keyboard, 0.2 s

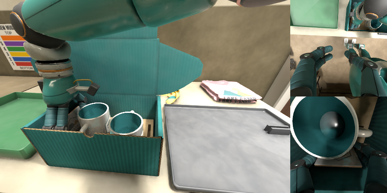R -194 219 232, -4 100 -1, 2 -1 -100, 83, tips 0 -52 145, 12 45 147, -12 51 146. L -291 -69 118, 0 100 1, 100 0 -9, 29, tips 0 24 145, 12 -23 146, -12 -23 146. Base. Head 6 29. Camera 279, 0 48 88, 100 0 0

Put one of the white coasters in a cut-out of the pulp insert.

R> x3 thumb 0 -3 0 middle 0 5 0
